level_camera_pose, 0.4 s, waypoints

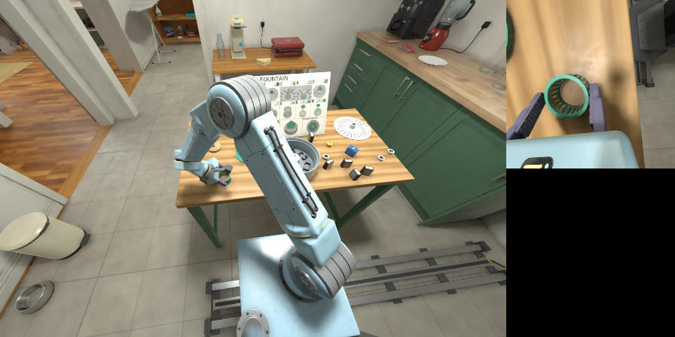R -125 603 382, 50 86 7, 13 1 -99, 70. Base. Camera 1491, 0 80 60, 100 0 0
R469651345550586507513501401070 B500500500

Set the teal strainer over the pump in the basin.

R469651345550586507513501401050
